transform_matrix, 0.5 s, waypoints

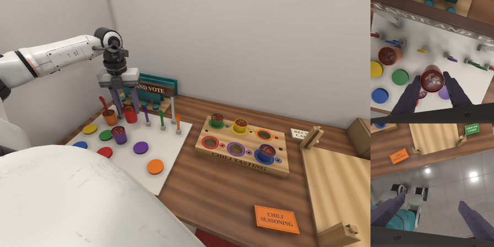R 300 -250 386, 0 0 -100, 0 -100 0, 128. L 357 569 128, 0 0 -100, 73 -68 0, 53. Base. Head 43 42. Camera 131 57 525, 54 50 -67, 68 -74 0
right matrix: 1.000 0.000 0.000 0.300 0.000 -1.000 0.000 -0.250 0.000 0.000 -1.000 0.386; gripper: 0.128
left matrix: 0.682 0.731 0.002 0.357 0.731 -0.682 -0.001 0.569 0.001 0.002 -1.000 0.128; gripper: 0.053
base: 0.000 0.000 0.000
head: 0.743 0.740

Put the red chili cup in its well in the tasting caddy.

right matrix: 1.000 0.000 0.000 0.299 0.000 -1.000 0.000 -0.250 0.000 0.000 -1.000 0.386
left matrix: 0.683 0.730 -0.001 0.374 0.730 -0.683 0.000 0.460 -0.001 0.000 -1.000 0.154; gripper: 0.050
